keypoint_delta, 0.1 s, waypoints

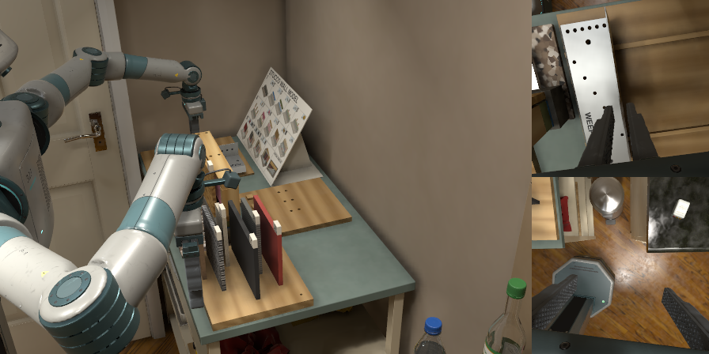R -161 766 946, 0 100 0, 15 0 -99, 128. L -282 1033 2008, 0 100 0, -31 0 95, 20. Base. Camera 1146, -2 51 86, 100 4 0

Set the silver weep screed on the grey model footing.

R500500499500500500500500500 L500503500 B500500500
